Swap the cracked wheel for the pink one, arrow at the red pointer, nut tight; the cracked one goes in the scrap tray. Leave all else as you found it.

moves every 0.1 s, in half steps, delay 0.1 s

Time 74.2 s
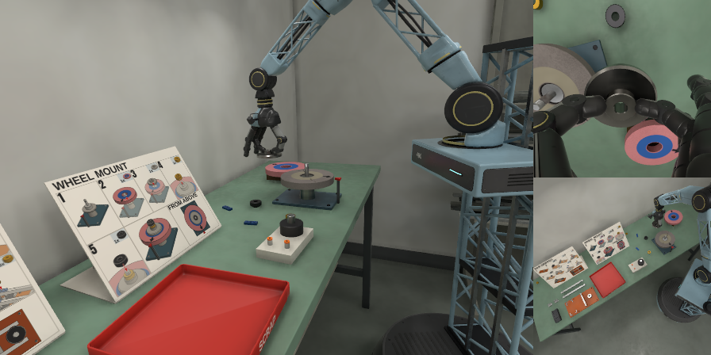C516 R497565569501600500425501567034t500468658i530594677m500526660r470596676e578427525

R442578528503500505500
R468598513
R487606503503500505500
R500606498503500505500
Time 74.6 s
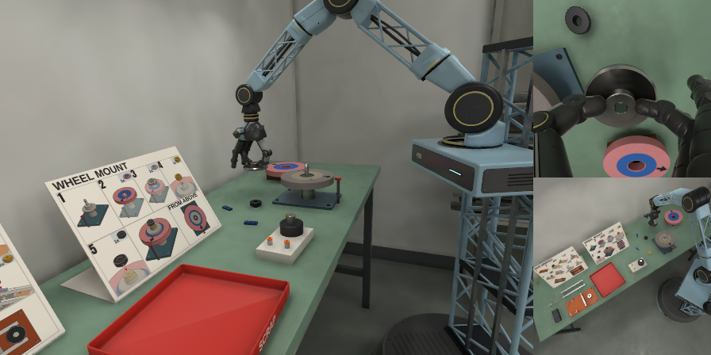C516 R484580575500600500426500567034t500469658i530594677m500526660r470596676e565441532

R502596498503500505500
R502574498
R502550498
R502532498502500502500e491518510
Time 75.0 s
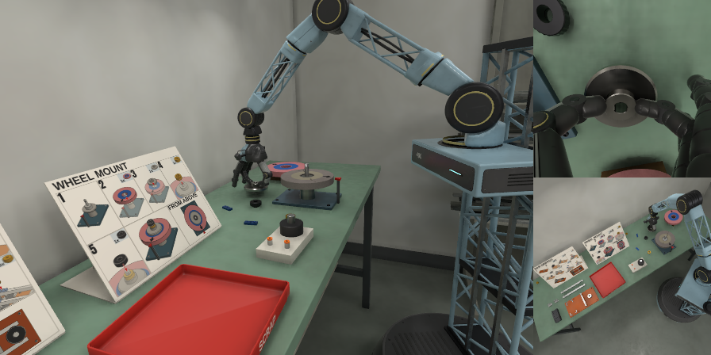C516 R484601575498600501426498567034t500469658i530594677m500526660r470595676e558451535

R502522498e496512509
R502510498
hold
hold
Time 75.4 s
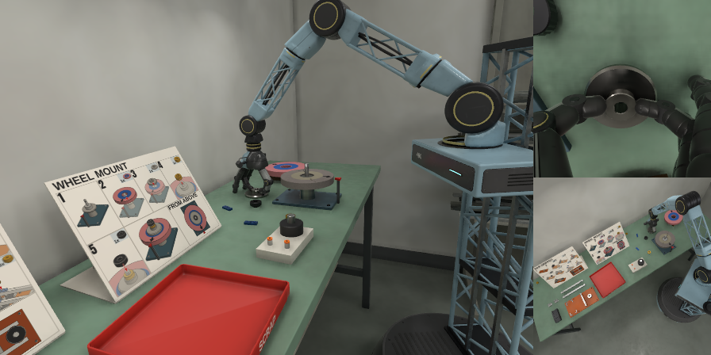C516 R484606575497600502426496567034t500469658i530595677m500526660r470596676e556453537

hold
R500502500t500512495m500480490
Rt500504498m500493497
Rt500499500m500499500
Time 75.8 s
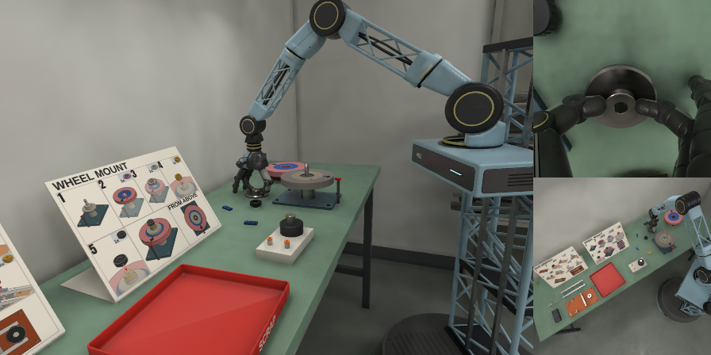C516 R484607575497600502426496567034t500469657i530595676m500526660r470596676e556453537

Rm500500499
Rt500499500m500500499
R500500500t500499500m500500499
R502490500t500497500m500502499
R502480500t500493503i500507497m500507500r500507497
R500470500i500518490m500508500r500518490
